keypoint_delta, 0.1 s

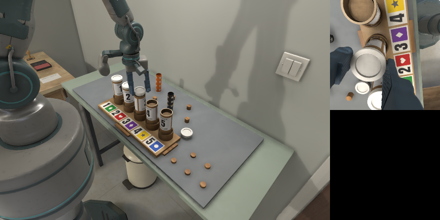R -116 489 716, 0 100 0, -96 0 -29, 50. Base. Camera 667, 2 63 77, 100 -3 0

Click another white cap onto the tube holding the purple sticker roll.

R500512500490499498509499504 B500500500
